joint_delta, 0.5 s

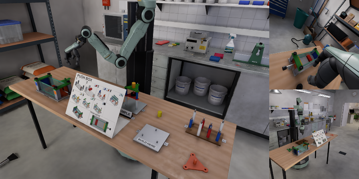R joints 77 25 117 -14 -107 14, 178 -563 264, 0 0 -100, -16 -99 0, 22, tips 20 27 148, 20 85 150, 8 52 89, -14 48 80. Torso joints 744. Base. Camera 1448 -273 734, -86 13 -49, 14 99 2

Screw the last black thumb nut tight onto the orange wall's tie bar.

done
